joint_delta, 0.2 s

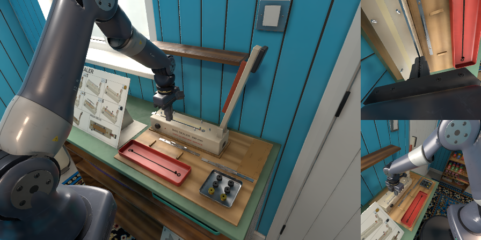R joints 27 52 77 0 51 96, 518 -231 116, 0 0 -100, -84 55 0, 3. Torso joints 584. Base. Camera -168 -311 600, 81 4 -59, 1 -100 -6

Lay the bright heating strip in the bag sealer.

R510538420499540491497 B500500500
